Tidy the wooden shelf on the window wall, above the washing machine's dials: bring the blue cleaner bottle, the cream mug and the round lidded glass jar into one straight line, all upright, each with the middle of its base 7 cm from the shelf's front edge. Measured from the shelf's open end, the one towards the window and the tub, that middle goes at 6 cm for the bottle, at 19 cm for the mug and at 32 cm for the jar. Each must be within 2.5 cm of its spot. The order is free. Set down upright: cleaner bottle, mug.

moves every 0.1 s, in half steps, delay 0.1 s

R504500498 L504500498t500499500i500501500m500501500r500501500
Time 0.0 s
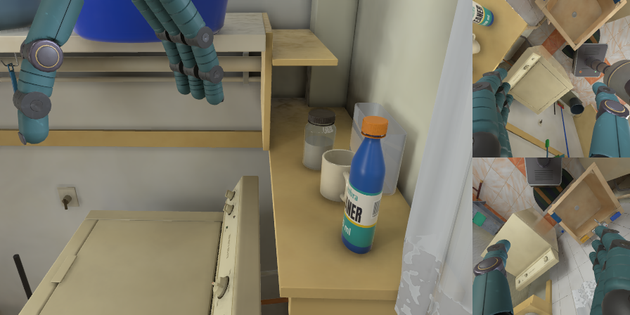C526 R421547184500600500574500567202t500381732i537616735m500616735r463616735e315444208 L464537369500600499426499433202t500620732i537383734m500383734r463383734e359430344

R502500497 L503504509498496496500t500494500i500506500m500506500r500506500
R503500499 L506510530495492489500t500488500i500512500m500512500r500512500
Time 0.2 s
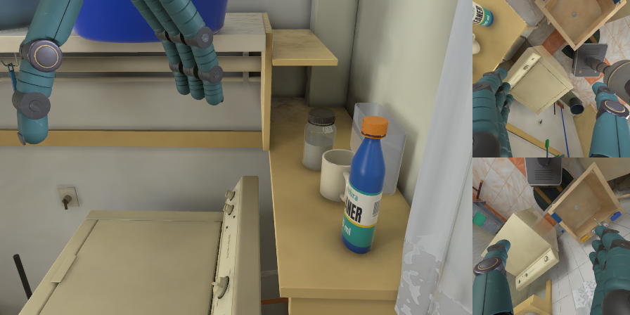C526 R420547183500600499574500567202t500381732i537616735m500616735r463616735e314443208 L464537369501600499426500432202t500617732i537386735m500386735r463386735e359430344

R505500503 L521520545491486482500t500489500i500512500m500512500r500512500
L548528544487482477500t500491500i500511500m500511500r500511500
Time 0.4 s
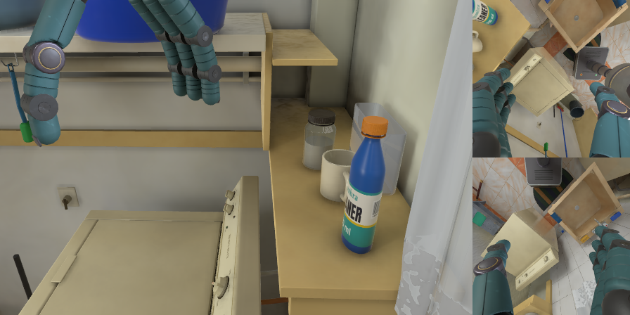C526 R420547184500600500574500567202t500381732i537616735m500616735r463616735e314443208 L467540375509599494431502428182t500608732i537397735m500397735r463397735e357430344

L568534531484480473500t500493500i500511500m500511500r500511500
R507502497 L580534520487480470500t500494500i500511500m500511500r500511500
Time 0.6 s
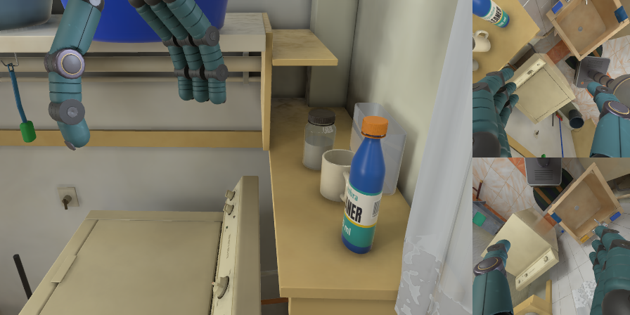C526 R420547184501600499574500567202t500381732i537616735m500616735r463616735e315443208 L472543377516598490435503424174t500604732i537402735m500402735r463402735e360431344

L583532512488478468500t500494500i500511500m500511500r500511500
R501500496 L580528505488478468500t500493500i500511500m500511500r500511500
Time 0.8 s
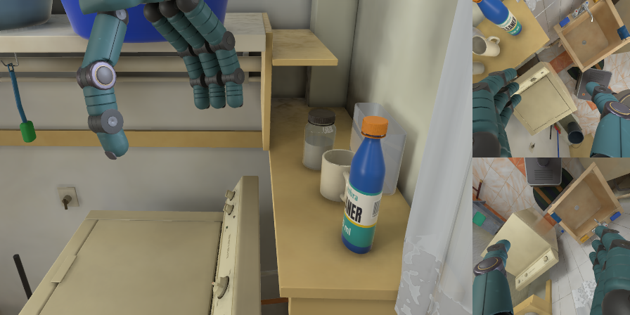C526 R421547184500600499574500567202t500381732i537616735m500616735r463616735e315444208 L482546379527595487441505419164t500601733i537409735m500409735r463409735e363432345

L579526504487478470500t500491500i500511500m500511500r500511500
R501500498 L579528504488478468500t500491499i500511500m500511500r500511500
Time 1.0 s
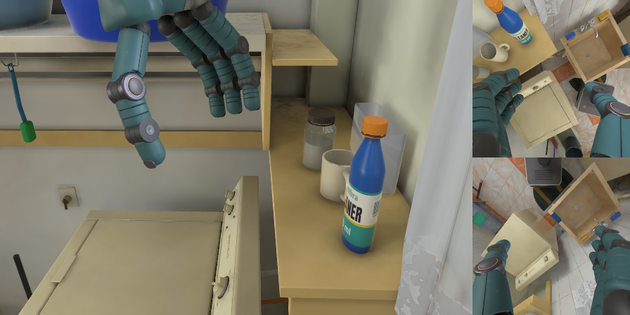C526 R421547184500600499574500567202t500381732i537616735m500616735r463616735e315443208 L490549380537592484449506414152t500596733i537416735m500416735r463416735e365433345

L582528504486478467500t500491499i500511500m500511500r500511500
L583530502486476467500t500491499i500511500m500511500r500511500
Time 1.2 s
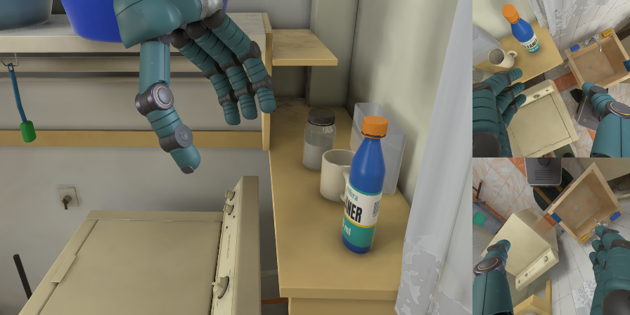C526 R421547184500600499574500567202t500381732i537616735m500616735r463616735e315443208 L501552380550585483458506409136t500589732i537425735m500425735r463425735e369434346

L580528503487476470500t500490500i500512500m500512500r500512500
L577528500488478471500t500489500i500512500m500512500r500512500
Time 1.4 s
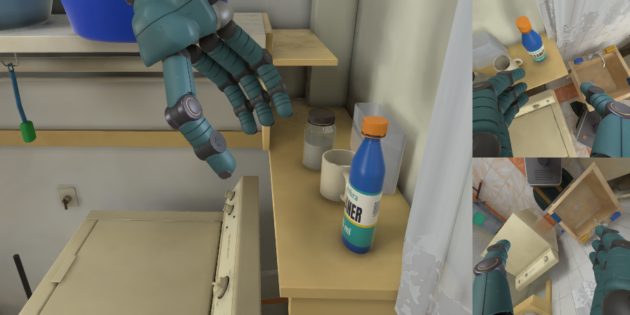C526 R421547184500600499574500567202t500381732i537616735m500616735r463616735e315443208 L507555381557580483464506407127t500585732i537430735m500430735r463430735e373435346

L574526501488480471500t500489500i500505500m500505500r500505500
L573526503488480471500t500489500i500504500m500504500r500504500
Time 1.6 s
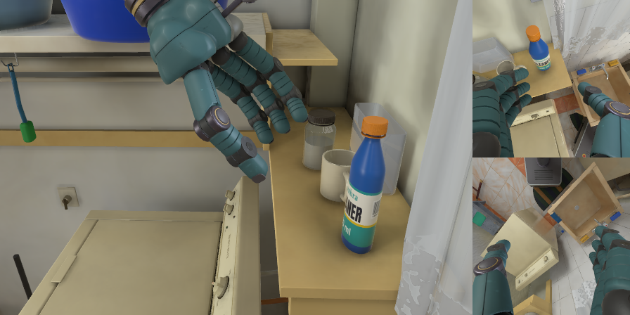C526 R421547184501600499574500567202t500381732i537616735m500616735r463616735e315443208 L517558382568572484473504404113t500577732i537436735m500436735r463436735e378437346

L570526503489480473500t500489500
L562522500489482476500t500489500
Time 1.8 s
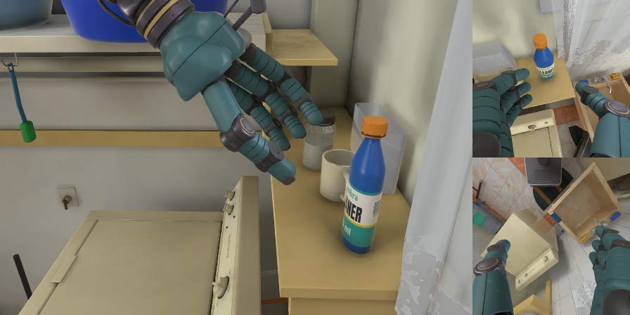C526 R421547184501600499574500567202t500381732i537616735m500616735r463616735e314443208 L523560382573567485478502402107t500572732i537437735m500437735r463437735e383439345

L550518500492484480500t500497500i500503500m500503500r500503500e531518508
L529510500494490487500t500490499i500507499m500507499r500507499
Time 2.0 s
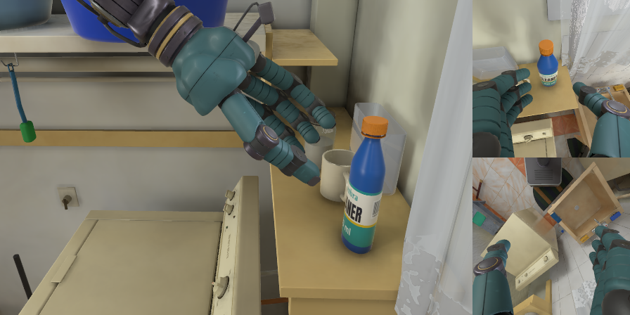C526 R421547184500600499574500567202t500381732i537616735m500616735r463616735e314443208 L528562383578561487484500401102t500568732i537438735m500438735r463438735e387441346

Lt500499500i500501500m500501500r500501500
Lt500490500i500503500m500503500r500503500
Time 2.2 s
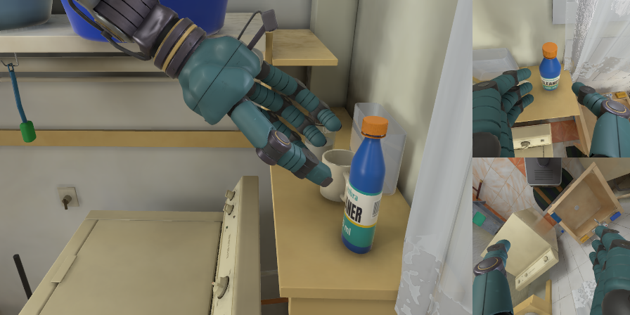C526 R421547184500600499574500567202t500381732i537616735m500616735r463616735e315444208 L530562383580559488485499401094t500564732i537441734m500441734r463441734e388442347

Lt500501500i500497500m500497500r500497500
Lt500501500
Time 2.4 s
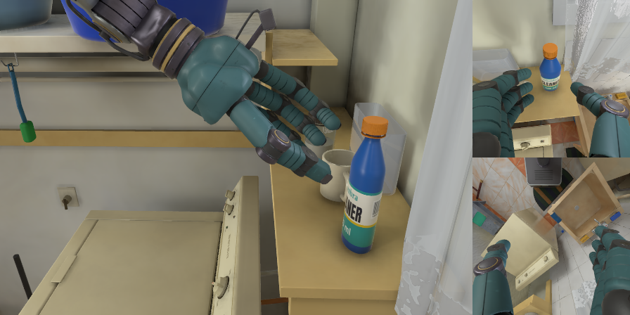C526 R421547184500600499574500567202t500381732i537616735m500616735r463616735e315444208 L529562383580559488485499401092t500561732i537441735m500441735r463441735e388441346

hold
hold
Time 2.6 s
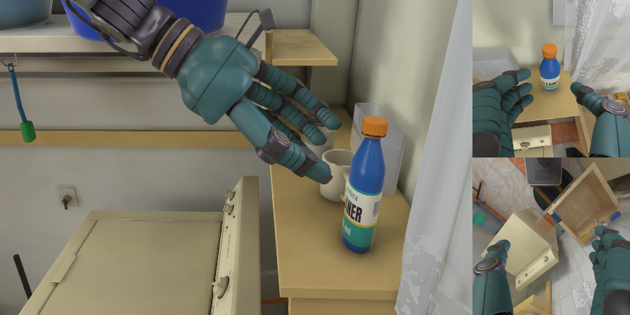C526 R421547184500600499574500567202t500381732i537616735m500616735r463616735e315444208 L529562383580559488485500401097t500564732i537439734m500439734r463439734e388441346

hold
hold
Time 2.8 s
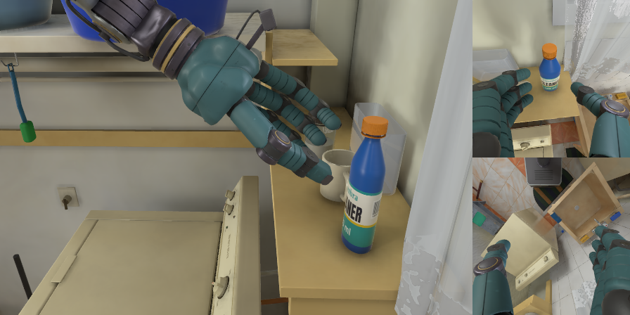C526 R421547184500600499574500567202t500381732i537616735m500616735r463616735e315444208 L529562383580559488485499401097t500564732i537439734m500439734r463439734e388441346

hold
L503498495
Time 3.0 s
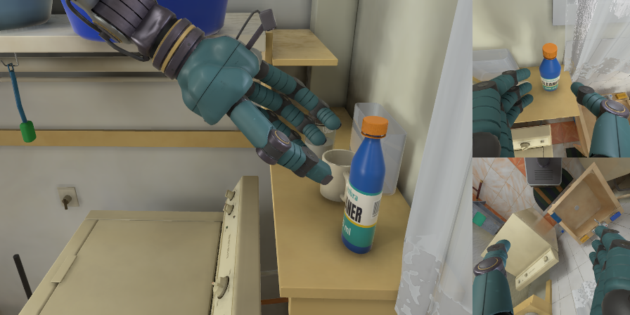C526 R421547184500600499574500567202t500381732i537616735m500616735r463616735e315444208 L529562383580559488485499401097t500564732i537439734m500439734r463439734e388441346

L503498495
hold
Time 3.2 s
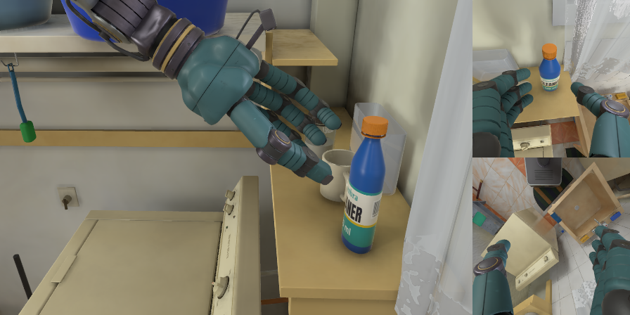C526 R421547184500600500574500567202t500381732i537616735m500616735r463616735e315444208 L530562382580559488485499401097t500564732i537439734m500439734r463439734e388441346

hold
L506502499
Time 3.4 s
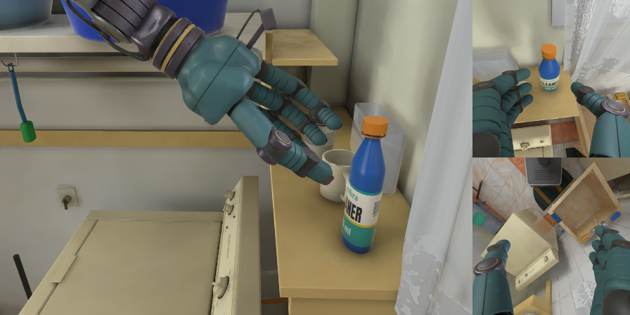C526 R421547184500600500574500567202t500381732i537616735m500616735r463616735e315444208 L530562382580559488485499401097t500564732i537439734m500439734r463439734e388441346

L524516497
L545532494
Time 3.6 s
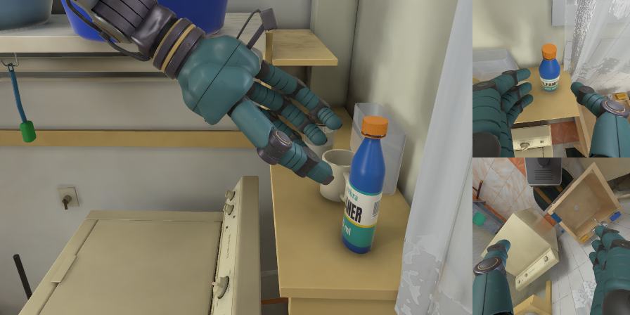C526 R420547184500600499574500567202t500381732i537616735m500616735r463616735e315443208 L531563382580559488485499401097t500564732i537439734m500439734r463439734e390442346

L566548491
L573554491
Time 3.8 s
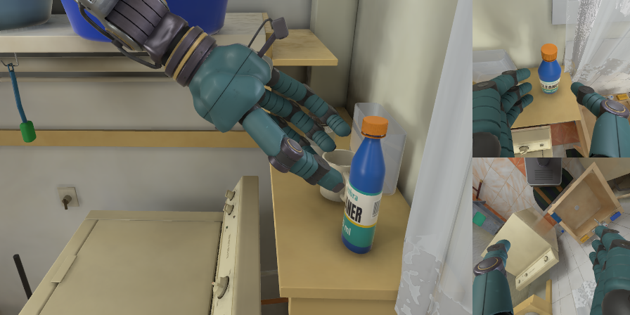C526 R421547184501600499574500567202t500381732i537616735m500616735r463616735e314443208 L539569381579559487485499401097t500564732i537439734m500439734r463439734e396446346

L566548491
L550534493
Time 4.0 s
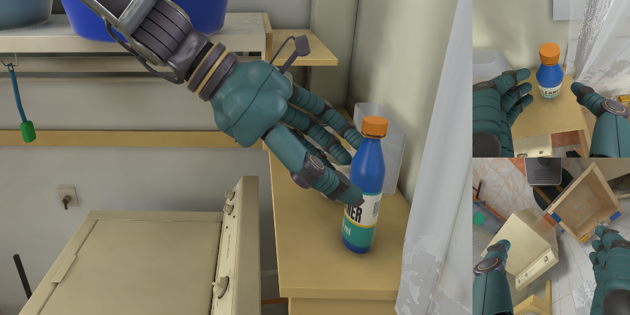C526 R421547184501600499574500567202t500381732i537616735m500616735r463616735e314443208 L545573381579560487485499401097t500564732i537439734m500439734r463439734e403451346

L526516493502498497500
hold
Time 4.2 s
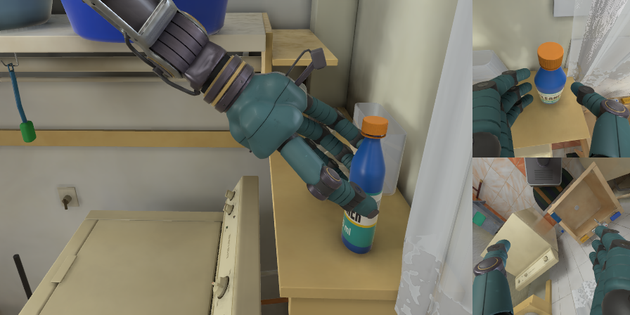C526 R421547184500600499574500567202t500381732i537616735m500616735r463616735e314443208 L548576381580559487485499401097t500564732i537439734m500439734r463439734e406453346

hold
L501498498
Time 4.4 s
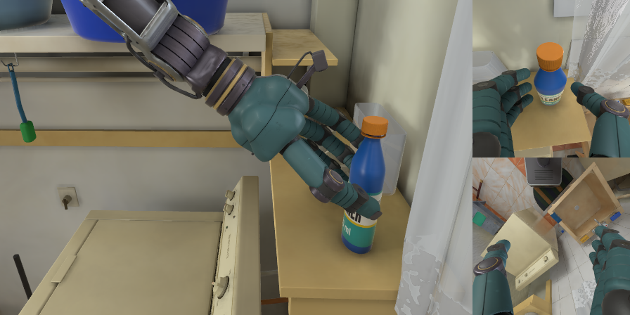C526 R421547184500600499574500567202t500381732i537616735m500616735r463616735e314443208 L547575381580559488485500401097t500564732i537439734m500439734r463439734e406453346

Lt500497500i500503500m500503500r500503500
Lt500492500i500508500m500508500r500508500
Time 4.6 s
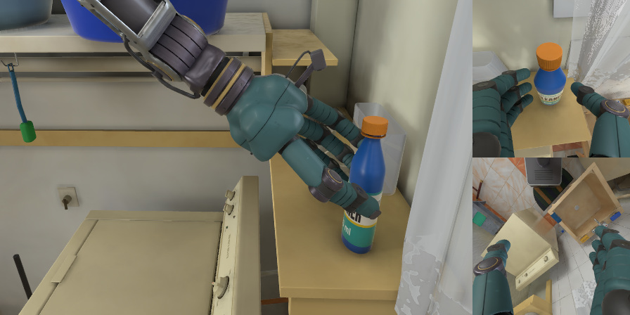C526 R420547184500600499574500567202t500381732i537616735m500616735r463616735e314443208 L548575381580559488485500401096t500564732i537439734m500439734r463439734e406453346

L502500497t500488500i500512500m500512500r500512500
Lt500488500i500512500m500512500r500512500
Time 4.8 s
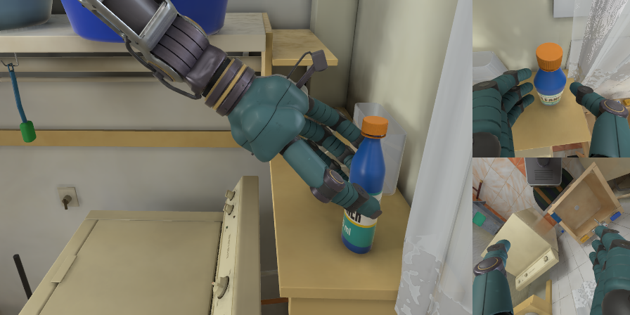C526 R421547184500600499574500567202t500381732i537616735m500616735r463616735e315444208 L548576380580559488485500401084t500558732i537446734m500446734r463446734e406453346

Lt500488500i500512500m500512500r500512500
Lt500488500i500512500m500499500r500512500
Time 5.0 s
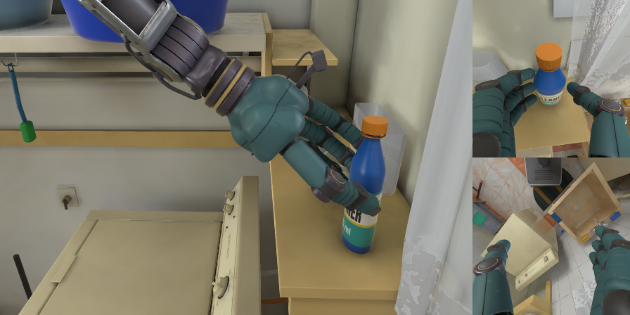C526 R421547184500600499574500567202t500381732i537616735m500616735r463616735e315444208 L548576381580559488486500401071t500551732i537453734m500452735r463453734e406453346

Lt500494500i500504500m500501500r500504500
Lt500496498m500503499
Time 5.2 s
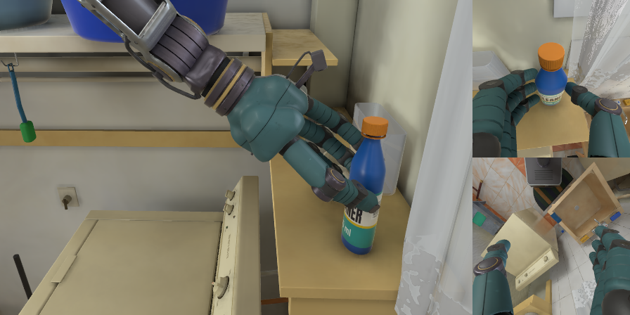C526 R421547184500600499574500567202t500381732i537616735m500616735r463616735e315444208 L548576380580559488485500401067t500546732i537459734m500451735r463459734e406453346

Lt500488496i500503498m500512498r500503498
Lt500479493i500509497m500516497r500509497
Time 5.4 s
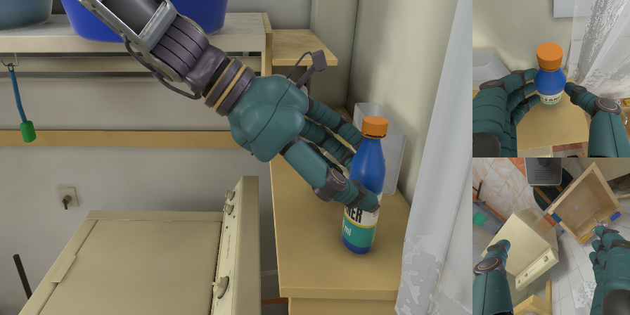C526 R421547184500600499574500567202t500381732i537616735m500616735r463616735e315444208 L548576380580559488486500401065t500545731i537458734m500452734r463459734e406453346

Lt500479494m500516497
Lt500477493i500511498m500520496r500510498
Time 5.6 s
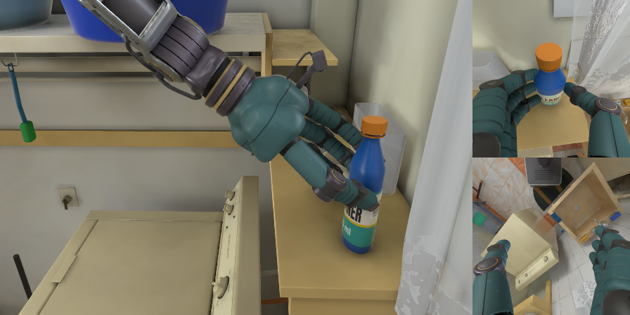C526 R421547184500600499574500567202t500381732i537616735m500616735r463616735e315444208 L548576380580559488486500401062t500543730i537460733m500452734r463462733e406453346

Lt500477494m500521496r500509499
Lm500521496
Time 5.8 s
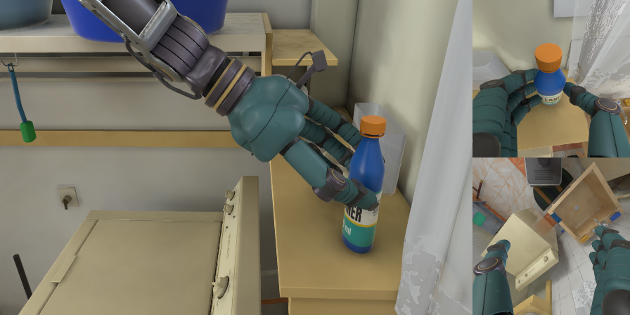C526 R421547184500600499574500567202t500381732i537616735m500616735r463616735e315444208 L548576381580559488486500401061t500543730i537462733m500453734r463463733e406453346

hold
L499496497
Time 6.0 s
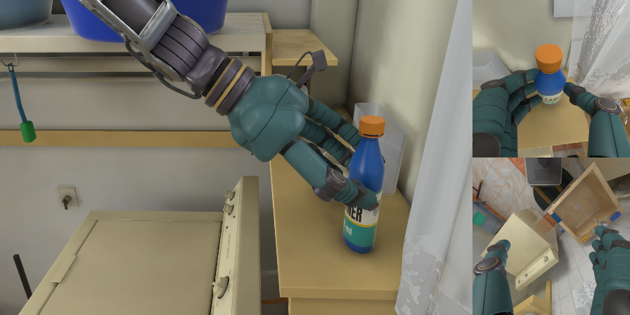C526 R421547184500600499574500567202t500381732i537616735m500616735r463616735e315444208 L548576380580559488486500401061t500543731i537463733m500453734r463463733e406453346

L494482494
L484466487500502500500
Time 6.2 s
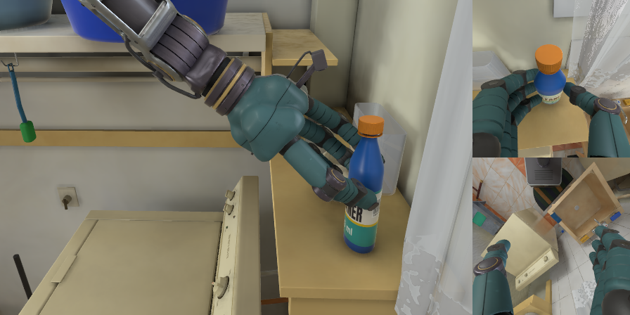C526 R421547184500600499574500567202t500381732i537616735m500616735r463616735e315444208 L547575380580559488486500401061t500542731i537463733m500453735r463464733e405452346

L466462475500512500500
L446470466500524500500t500476493i500508499m500524495r500508498
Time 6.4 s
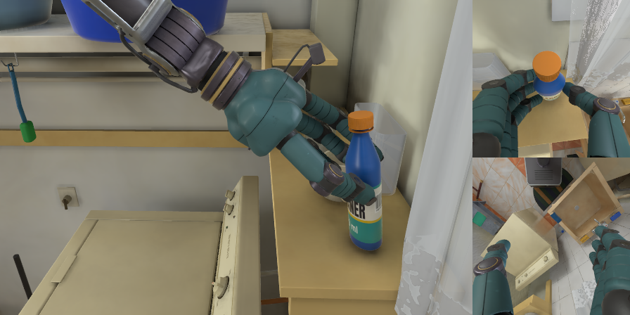C526 R421547184500600499574500567202t500381732i537616735m500616735r463616735e315444208 L544571378580559486483500402060t500541731i537464733m500453735r463465733e402450346

L435488464500530500500
L439502465500532500500
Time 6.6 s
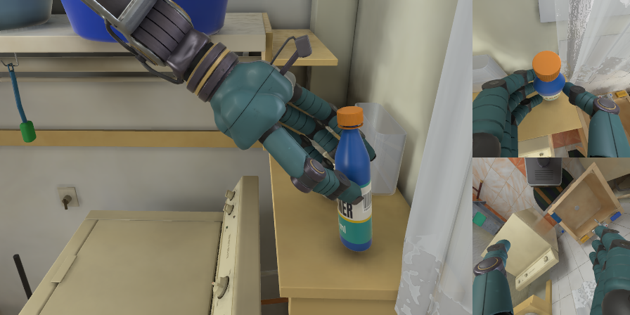C526 R421547184500600500574500567202t500381732i537616735m500616735r463616735e315444208 L537570375578559478473501404060t500541731i537464733m500453735r463465733e398448347

L453520469499528502500
L471528476497524501500
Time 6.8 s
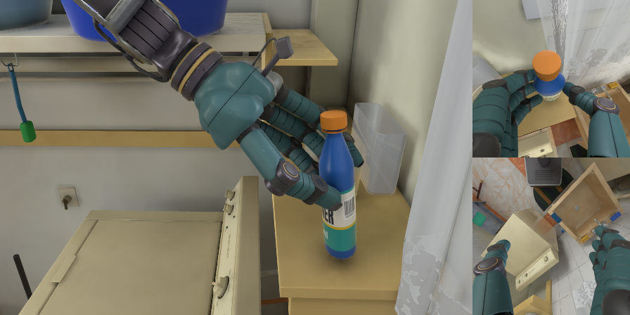C526 R421547184500600499574500567202t500381732i537616735m500616735r463616735e315444208 L532571371575559471463501407060t500541731i537465734m500453735r463465733e398448348

L487528487
L497520493
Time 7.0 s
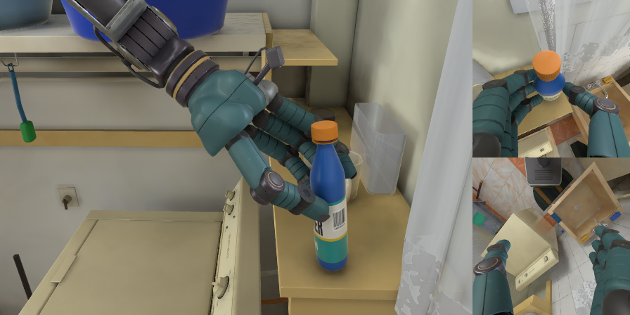C526 R421547184500600500574500567202t500381732i537616735m500616735r463616735e315444208 L530575370574559466458500409060t500541731i537465734m500453735r463465733e401450349

hold
L498506496
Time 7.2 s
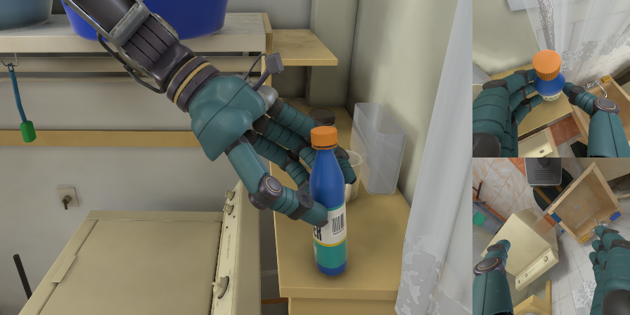C526 R421547184500600499574500567202t500381732i537616735m500616735r463616735e315444208 L530575370574558466458500409060t500541731i537465734m500453735r463465733e401450349

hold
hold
